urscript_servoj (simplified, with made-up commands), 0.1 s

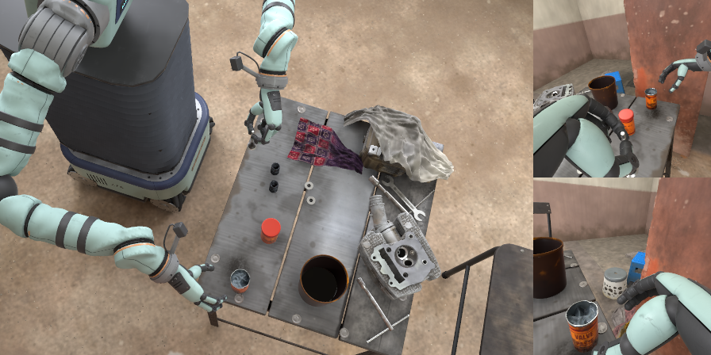R joints -9 65 16 104 61 -43 87, 492 -523 86, 49 42 -77, 64 -76 0, 56, tips 13 5 105, 17 72 105, 3 74 105. L joints 80 10 -51 84 79 -69 69, 470 -223 185, -36 -44 -82, -77 64 -1, 0, tips 15 -30 90, 17 -44 92, 5 -37 55. Torso joints 153. Camera 589 -713 1198, -6 38 -92, 95 30 6
right: servoj([-0.1512, 1.1273, 0.2836, 1.8110, 1.0663, -0.7590, 1.5115])
right: rq_move(79)
right: set_thumb([0.013, 0.005, 0.105])
right: set_index([0.017, 0.072, 0.105])
right: set_middle([0.003, 0.074, 0.105])
left: servoj([1.3937, 0.1816, -0.8891, 1.4708, 1.3714, -1.2107, 1.2020])
left: rq_move(255)
left: set_thumb([0.015, -0.030, 0.090])
left: set_index([0.017, -0.044, 0.092])
left: set_middle([0.005, -0.037, 0.055])
set_torso([0.153])

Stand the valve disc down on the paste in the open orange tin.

right: servoj([-0.0229, 1.0856, 0.1903, 1.7681, 0.9876, -0.8011, 1.5559])
right: rq_move(78)
right: set_thumb([0.013, 0.003, 0.105])
right: set_index([0.017, 0.071, 0.105])
right: set_middle([0.003, 0.072, 0.105])
left: servoj([1.3937, 0.1820, -0.8890, 1.4723, 1.3713, -1.2112, 1.2031])
left: set_thumb([0.015, -0.034, 0.088])
left: set_index([0.017, -0.040, 0.090])
